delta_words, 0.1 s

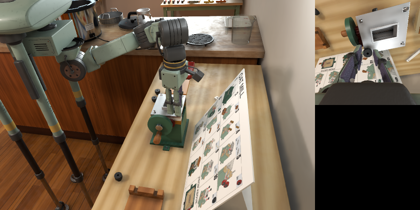R 21 473 619, 0 100 0, 44 0 90, 31. Base. Camera 645, -5 60 80, 100 9 0

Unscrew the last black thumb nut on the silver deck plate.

R down 1 cw 27 close 17
